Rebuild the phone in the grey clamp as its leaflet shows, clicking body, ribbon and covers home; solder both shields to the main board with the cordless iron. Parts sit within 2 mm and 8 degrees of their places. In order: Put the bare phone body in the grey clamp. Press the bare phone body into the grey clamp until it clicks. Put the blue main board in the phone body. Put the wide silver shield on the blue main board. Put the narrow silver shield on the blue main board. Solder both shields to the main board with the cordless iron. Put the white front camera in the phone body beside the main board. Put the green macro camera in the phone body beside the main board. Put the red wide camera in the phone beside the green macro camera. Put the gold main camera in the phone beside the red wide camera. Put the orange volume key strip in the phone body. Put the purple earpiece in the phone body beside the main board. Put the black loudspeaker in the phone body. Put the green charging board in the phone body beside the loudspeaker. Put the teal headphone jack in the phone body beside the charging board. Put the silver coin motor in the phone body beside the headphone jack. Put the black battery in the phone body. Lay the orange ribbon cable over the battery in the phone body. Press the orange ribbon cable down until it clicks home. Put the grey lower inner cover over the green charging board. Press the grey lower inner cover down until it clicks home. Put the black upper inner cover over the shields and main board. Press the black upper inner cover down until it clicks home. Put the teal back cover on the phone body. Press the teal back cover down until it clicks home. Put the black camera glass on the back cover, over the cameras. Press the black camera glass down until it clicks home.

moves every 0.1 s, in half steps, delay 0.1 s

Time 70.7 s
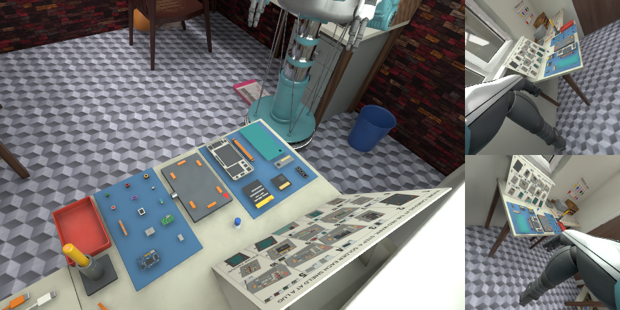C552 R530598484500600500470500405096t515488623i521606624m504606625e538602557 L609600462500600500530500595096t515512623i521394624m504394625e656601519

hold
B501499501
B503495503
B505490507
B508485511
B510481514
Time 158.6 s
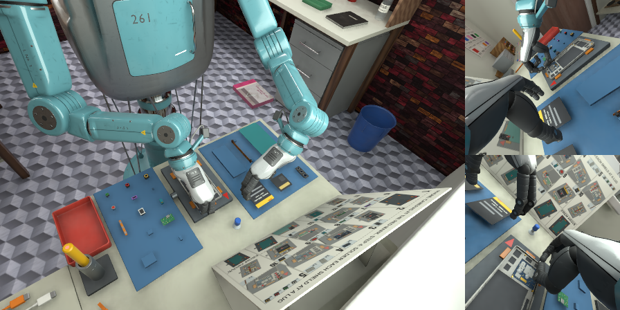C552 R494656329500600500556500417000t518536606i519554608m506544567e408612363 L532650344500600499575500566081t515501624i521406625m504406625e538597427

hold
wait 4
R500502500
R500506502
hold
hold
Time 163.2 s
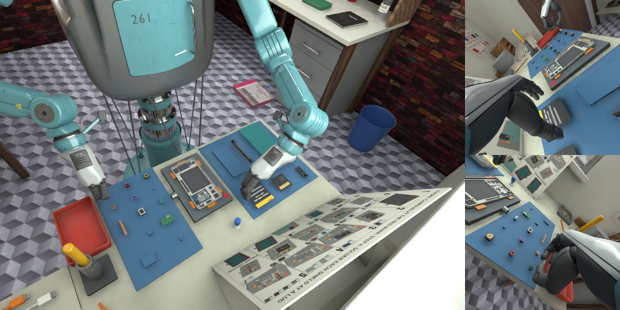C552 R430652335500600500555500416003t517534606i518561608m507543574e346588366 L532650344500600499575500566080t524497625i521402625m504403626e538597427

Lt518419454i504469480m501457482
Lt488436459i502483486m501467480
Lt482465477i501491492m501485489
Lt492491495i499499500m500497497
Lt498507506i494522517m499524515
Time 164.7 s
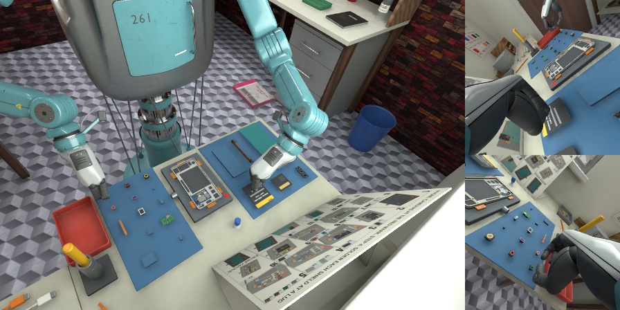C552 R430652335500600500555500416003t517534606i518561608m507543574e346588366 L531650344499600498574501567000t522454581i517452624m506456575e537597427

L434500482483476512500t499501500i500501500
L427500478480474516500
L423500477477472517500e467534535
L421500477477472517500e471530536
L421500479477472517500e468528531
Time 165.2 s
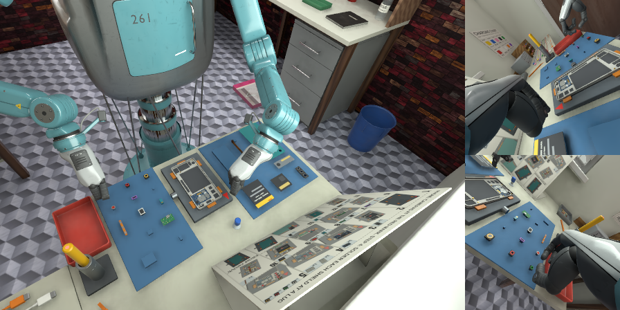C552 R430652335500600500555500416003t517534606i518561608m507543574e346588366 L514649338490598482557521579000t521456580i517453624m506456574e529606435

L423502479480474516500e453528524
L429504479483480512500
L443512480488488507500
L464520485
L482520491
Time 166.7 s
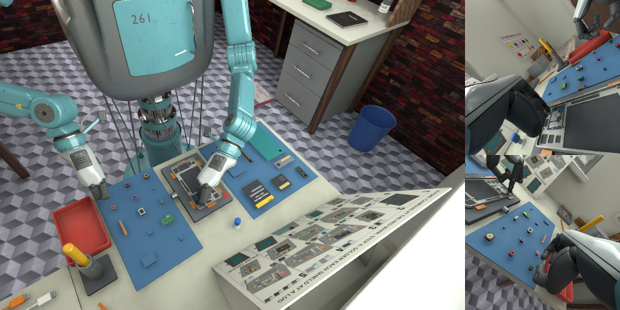C552 R430652335500600500555500416003t517534606i518561608m507543574e346588366 L494654331483591463537541584000t521456580i517453624m506456574e517612439

L508480502
L521476507505504497500
L542484514512514493500
L559492518517522488500
L567498520518524486500
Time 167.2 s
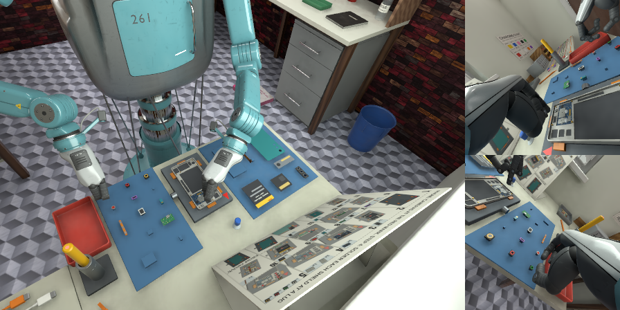C552 R430652335500600500555500416003t517534606i518561608m507543574e346588366 L499650333484593467541536584000t521456580i517453624m506456574e522610439

L565498522518524486500
L565500522520524486500
L565498520520524486500
L565498520520524486500e526466469
L559498518518524486500e520470470
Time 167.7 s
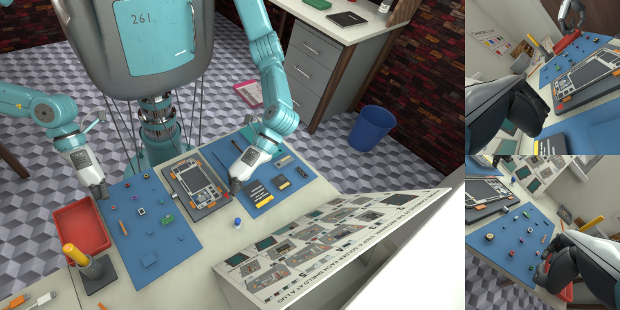C552 R430652335500600500555500416003t517534606i518561608m507543574e346588366 L517650339492599486563516576000t521456580i517453624m506456574e536601433

L552500517517520490500
L544500515512514493500
L532500512507508496500
L519500507
hold
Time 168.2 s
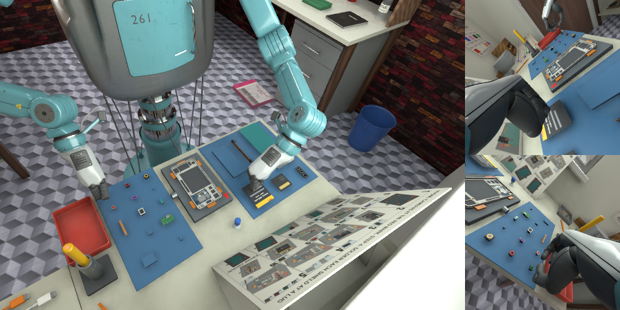C552 R430652335500600500555500416003t517534606i518561608m507543574e346588366 L531650344499600499575501566000t521456580i517453624m506456574e540595427

hold
hold
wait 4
R500514500
R500526500
R500530500
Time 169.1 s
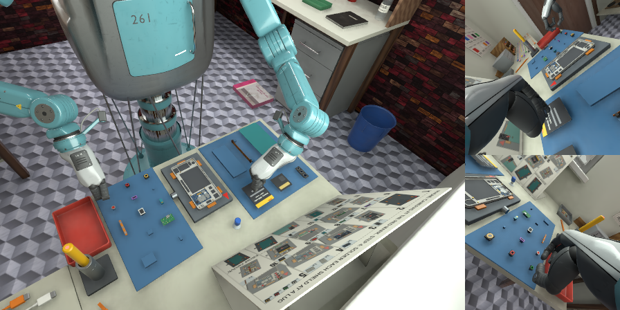C552 R430653335500600500555500416003t517534606i518561608m507543574e346588367 L531650344499600500575501566000t521456580i517453624m506456574e541594427

R500528500e505508503
R500524500
R500516500
R500508502
hold
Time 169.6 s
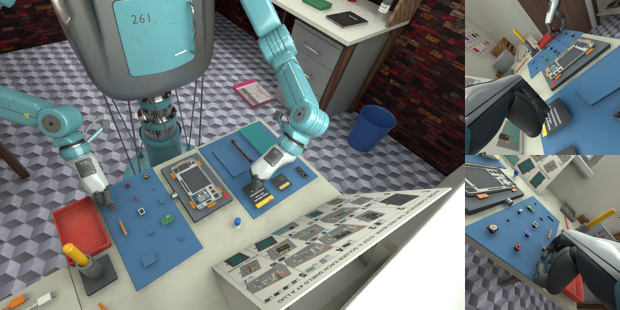C552 R430660334500600500555500416003t517534606i518561608m507543574e347591368 L531650344499600500575501566000t521456580i517453624m506456574e541594427

hold
Rt500502501i500497500
Rt500505500i500495500
Ri500495500
Ri501495500
Rt500497500i500499499
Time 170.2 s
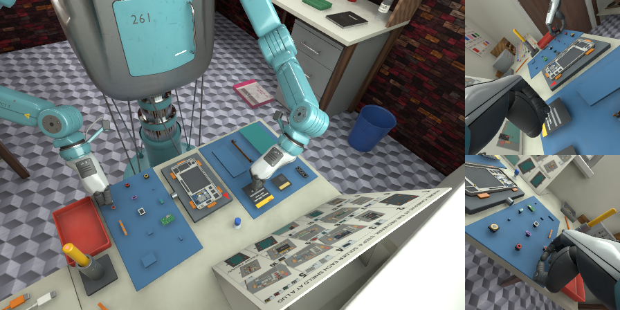C552 R430660335500600500555500416000t517537606i518557608m507543574e347591368 L531650344499600500575501566000t521456580i517453624m506456574e540594427

Rt501499499i501497498m500500499
Rt500500498m500500497
Rt500502499i500497499
Ri500497499m500500497
R500496500m500500497
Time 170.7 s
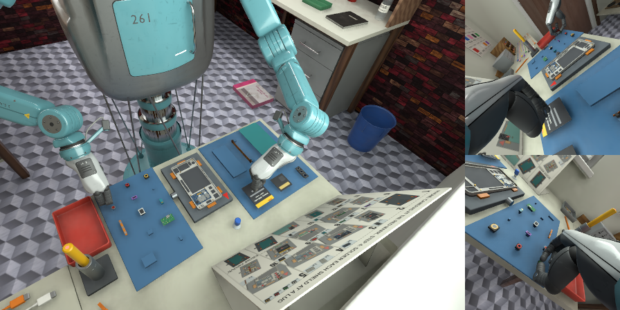C552 R430660335500600500555500416000t518536606i519555608m507543572e347591368 L531650344499600500575501566000t521456580i517453624m506456574e541594427

R500490500m500500497
R500484500t501503499m500500497
R500480500
R500482498
R500484498
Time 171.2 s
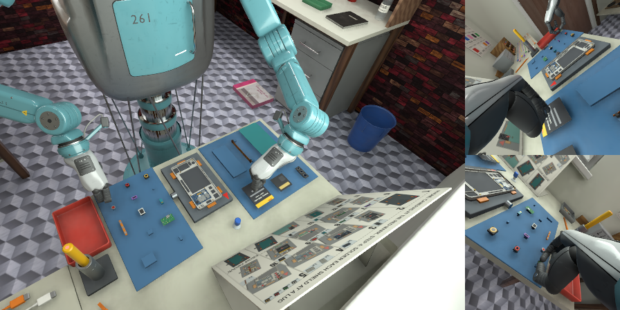C552 R430657335500600500555500416000t518535607i519555608m507543567e347589368 L531650344499600500575501566000t521456580i517453624m506456574e541594427

hold
hold
hold
R514494503
R530488505
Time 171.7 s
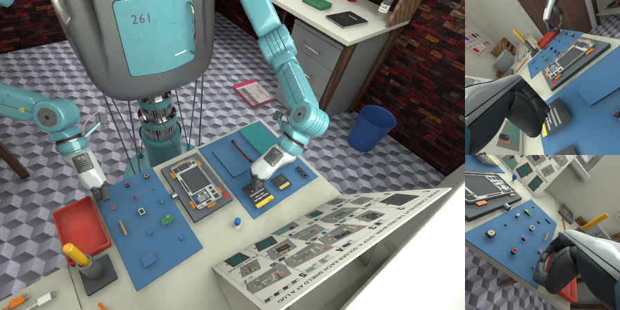C552 R430655335500600500555500416000t518535607i519555608m507543567e346588367 L531650344499600500575501566000t521456580i517453624m506456574e541594427

R552490506
R572496507
R588500511
R598500513
R601500514
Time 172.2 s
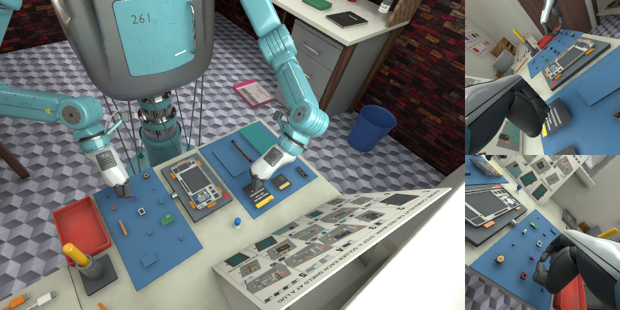C552 R445654337500600500555500416000t518535607i519555608m507543567e359601368 L531650344500600500575501566000t521456580i517453624m506456574e541594427

R601500514e601546500
R602498512
R600498512
R600500514
R598500513
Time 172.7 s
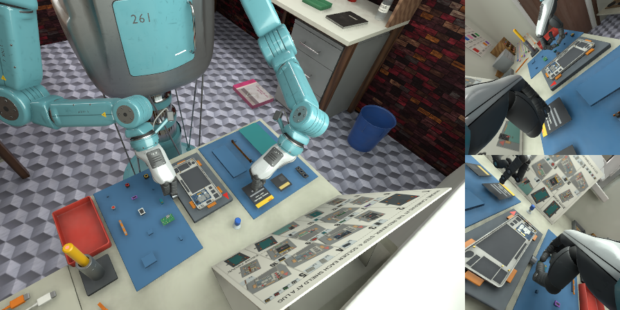C552 R473654340500600500554500416000t518535607i519555608m507543567e387613369 L531650344500600500575501566000t521456580i517453624m506456574e540594427

R590498511
R580500511
R562508509
R544514506e537496499
R524518504
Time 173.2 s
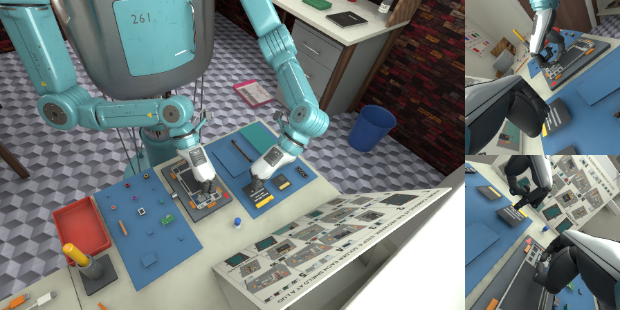C552 R495654343499600500555500416000t518535607i519555608m507543567e409615371 L531650344500600500575501566000t521456580i517453624m506456574e540594427

R508518502
R502510500
hold
hold
Rt499503498m500501499
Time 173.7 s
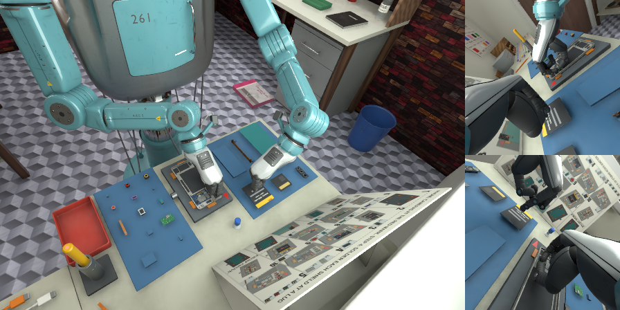C552 R498657344500600500555500416000t518535607i519555608m507543567e412615371 L531650344499600500575501566000t521456580i517453624m506456574e540594427

hold
hold
hold
R498504500500494500500
R498508500500488500500
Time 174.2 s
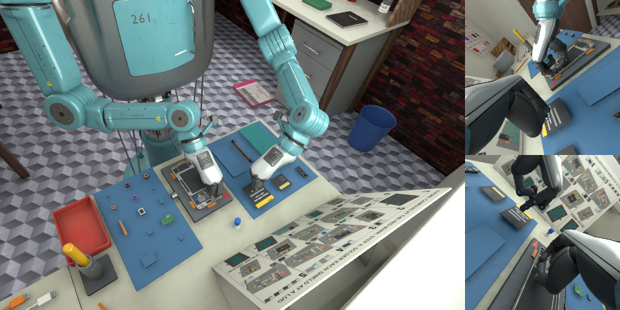C552 R498657344500600500555500416000t517536606i519555608m507544566e412615371 L531650344499600500575501566000t521456580i517453624m506456574e540594427

R498506500
hold
hold
hold
hold
hold
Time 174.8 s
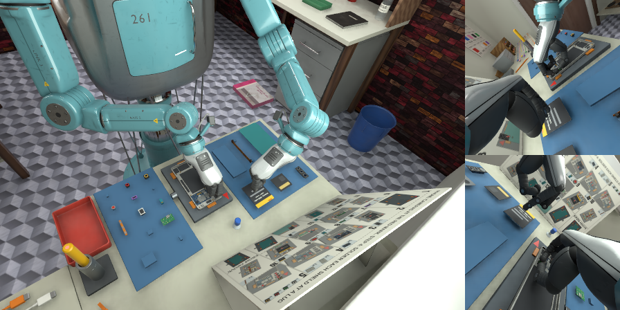C552 R498658343500600500559500419000t517536606i519555608m507544566e410615370 L531650344499600500575501566000t521456580i517453624m506456574e540594427

hold
Rt500502499i500498499
Rt500499500i500499500
Ri500501500
Rt500498500i500502500
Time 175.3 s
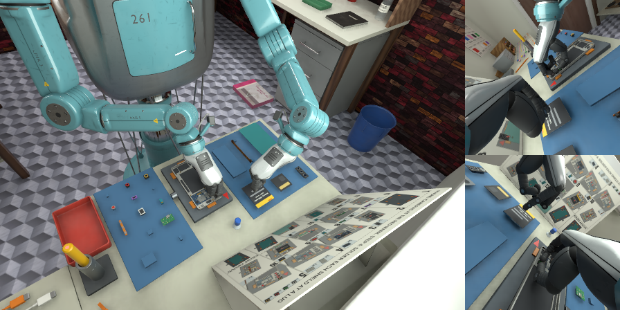C552 R498658343500600500559500419000t517535606i519555608m507544566e410615370 L531650344499600500575501566000t521456580i517453624m506456574e540594427

Rt500498500i500503500
Rt500499500i499504500m500499503
R496492501t500501501m500499505
R488478499m500500506
R466474498t501499500i500503500m500500502
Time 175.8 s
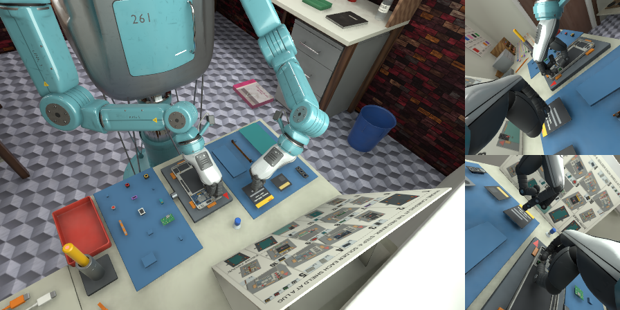C552 R497657344500600500559500419002t517534607i518559608m507543570e410615370 L531650344499600500575501566000t521456580i517453624m506456574e540594427

R433482498500502500500m500500502
R407490500500504500500m499500502
R395492499502504500500m499500503
R393494499502504500500t500499500e396484497
R392494496500504500500e394476497
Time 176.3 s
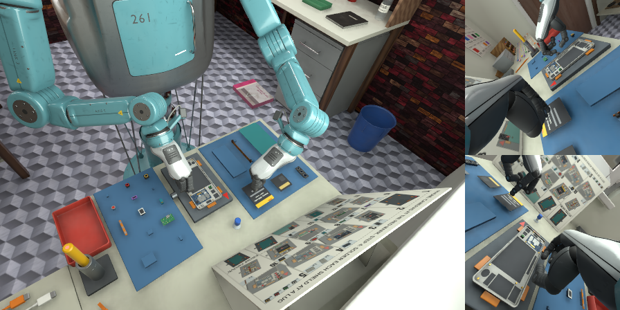C552 R476653343500600500557500418004t518533606i518562608m506543574e392615370 L531650344499600500575501566000t521456580i517453624m506456574e540594427

R393494499500504502500e395468501
R395496499500504502500e399460502
R406500498500504500500e407454502
R422504498e424454500
R441502498
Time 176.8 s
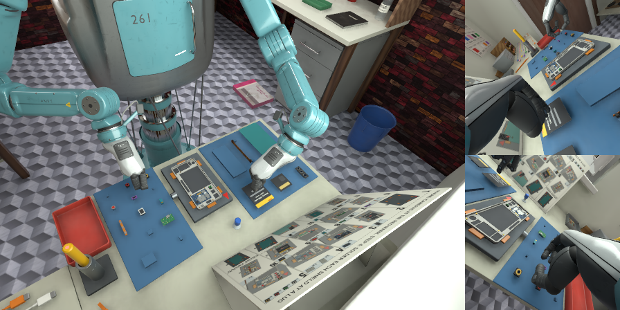C552 R449652343501600500554500416005t518533606i518562608m506543574e364605370 L531650344499600500575501566000t521456580i517453624m506456574e541595427

R457502498500502502500
R475502500
R490502500
hold
hold
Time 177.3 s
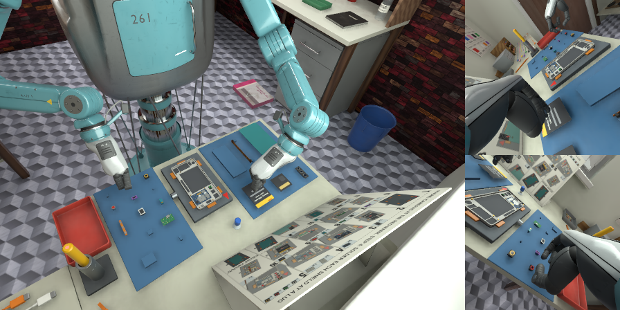C552 R441652343500600500553500415005t518533606i518562608m506543574e355599370 L531650344499600500575501566000t521456580i517453624m506456574e540594427

hold
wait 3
L483502504495492503500
L465502508488486507500
L450502511483480512500
L440500510480476514500
